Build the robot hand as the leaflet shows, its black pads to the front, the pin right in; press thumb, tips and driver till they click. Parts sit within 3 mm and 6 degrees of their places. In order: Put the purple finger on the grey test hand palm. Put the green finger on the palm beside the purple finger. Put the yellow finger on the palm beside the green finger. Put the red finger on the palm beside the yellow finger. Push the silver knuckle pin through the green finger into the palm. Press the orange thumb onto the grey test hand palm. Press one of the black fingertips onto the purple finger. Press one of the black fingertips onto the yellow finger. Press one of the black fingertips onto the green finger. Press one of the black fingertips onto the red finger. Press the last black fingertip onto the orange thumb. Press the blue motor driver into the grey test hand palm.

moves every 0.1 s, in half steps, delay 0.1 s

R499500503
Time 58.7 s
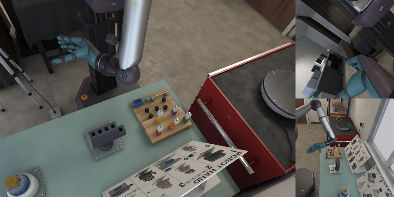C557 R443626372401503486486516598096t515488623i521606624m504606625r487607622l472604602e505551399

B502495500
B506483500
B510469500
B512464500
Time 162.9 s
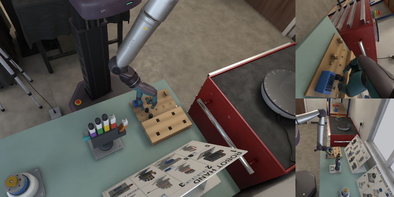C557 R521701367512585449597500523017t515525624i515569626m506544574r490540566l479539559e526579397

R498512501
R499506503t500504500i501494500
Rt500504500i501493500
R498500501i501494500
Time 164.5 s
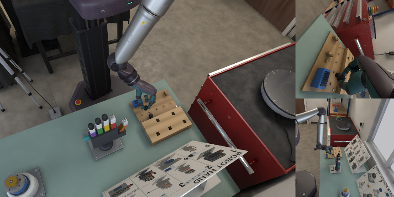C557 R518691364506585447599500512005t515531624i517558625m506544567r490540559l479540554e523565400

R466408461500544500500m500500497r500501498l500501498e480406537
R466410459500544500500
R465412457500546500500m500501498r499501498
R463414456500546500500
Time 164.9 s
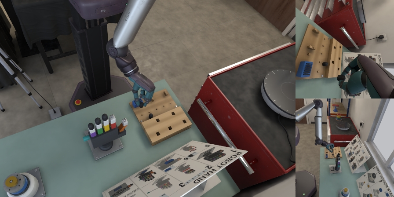C557 R512675357492585448599500484005t515531624i517558625m507544564r490541557l479541551e519548407

R459416453498546501500
R456418450498544501500
R455422446500544500500
R451426441500544500500
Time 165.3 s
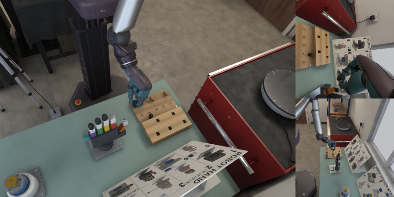C557 R505662349479585451592500460005t515531624i517558625m507545563r490542556l478541551e514537412

R447434438500546500500
R445442437498544501500
R445456437498536501500
R448470440501528502500
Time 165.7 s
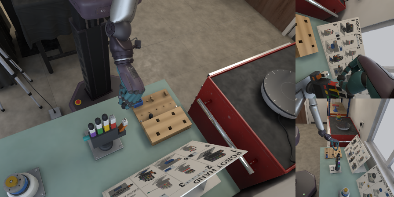C557 R495648337465585460575500434005t515531624i517558625m507545563r490542556l478541551e506528417

R458492456501516502500t503517495i502485495m500500499r500501499l500501500
R473508474500508500500
R488514490
hold
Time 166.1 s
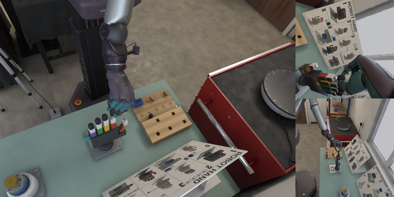C557 R488647330461585464568501427005t515532624i516559626m507545563r490543556l478542551e504530413

R498502501498500501500
hold
hold
hold
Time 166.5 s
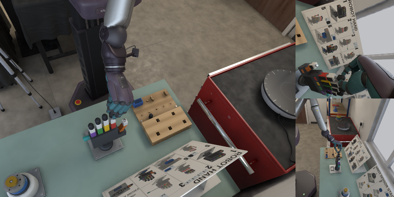C557 R488648329461584464568500427005t515532624i516559626m507545563r490543556l478542551e505530413

R497498503499500496500
R497498503496500495500
R497500503
R497504503
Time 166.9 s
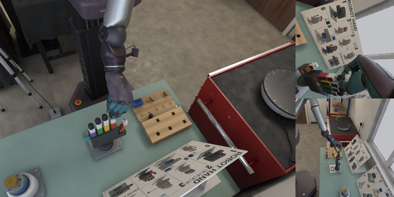C557 R488648329462585462568498427005t516532624i516559626m507545563r490543556l478542551e505530413

R497506503
R498508501
R498510501
R498510501
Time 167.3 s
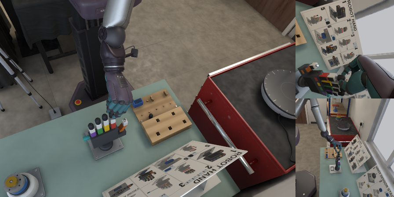C557 R487649330462585462568498427005t516532624i516559626m507545563r490543556l478542551e506531412

R498510501
R498508501
hold
Rt503515495i502483493
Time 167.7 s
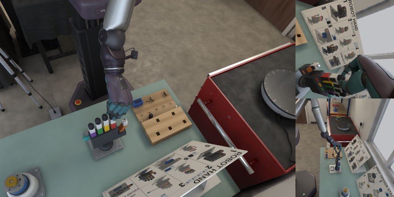C557 R488651329463585462568497427005t515532624i516559626m507545563r490543556l478542551e507533411

R497502503
hold
Ri502485494
R498502501t504519494i503483494
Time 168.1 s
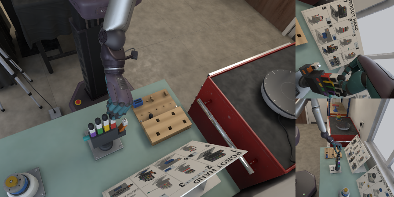C557 R488651330463585462568497427005t516531624i516558626m507545563r490543556l478542551e507533411

R498506501t504521493i504481492
R498510501i504480492
R498512501
R496516501i500479491
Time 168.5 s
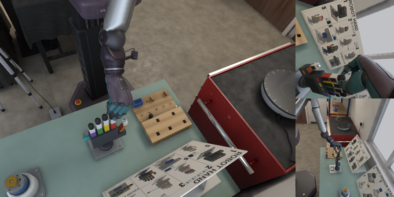C557 R488651330463585462568497427005t515532624i520558626m507545563r490543556l478542551e508534411

hold
R497514503
R496510501t510521493i504480492
hold
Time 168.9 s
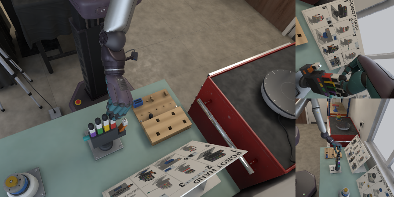C557 R488652330463584462568497427004t512532624i516558626m507545562r490543556l478542551e508534410

R496504500
R498500501
R498500501
Ri500479491
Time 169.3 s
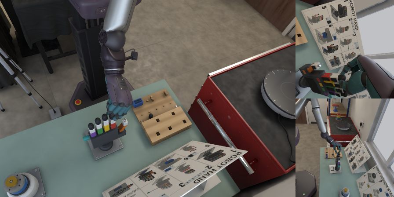C557 R488652330462585462568497427004t515532624i520558626m507545562r490543556l478542551e507534411

hold
Rt507521493i497478490
Rt508522492i490479489
hold
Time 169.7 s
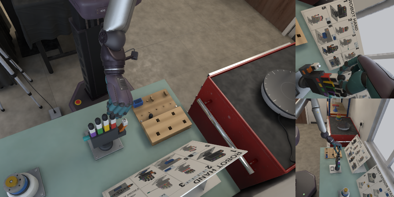C557 R488652330463585462568497427003t513533624i523557626m507545562r490543556l478542551e507534411

Rt514521492i501481492
Ri502484494
R496498501499500498500
R498502501t511520493i498479491
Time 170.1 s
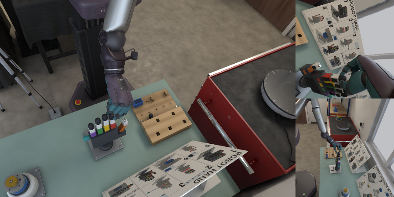C557 R488652330463585462568498427003t515533624i520557626m507545562r490543556l478542551e507534410

Rt500506498i501491497
R496496500t492494501i503502500
Rt491492501i501505500
Rt492491501i502507500
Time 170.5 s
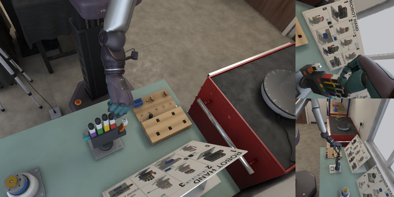C557 R488652330463585462569497427000t521536623i520555625m507545562r490543556l478542551e507533410

R505498507500498500500t494489501i500511501m500499503r500498502l500499502
R521502522500494500500t497495501i497507501m500498507r500499503l501498503
R539512537500482500500t500496500i497507500m500498507r500498507l501498506e526508518
R551526547500470500500t501499500i497504500m500499507r500499506l500499503e527516509
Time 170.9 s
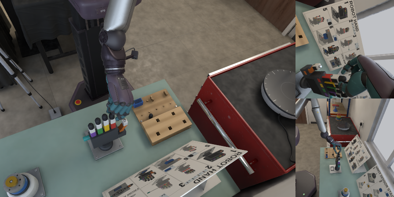C557 R490652332464585461570497429014t514525624i519566626m507543567r490541558l478540553e509533412

R555540550501460502500i497503499m500500505r500499503l500500502e524524495
R554548548501456502500i497501500m500501504r500500502l500500502e519530482
R551554547501454502500r500500502
R549558546500454500500
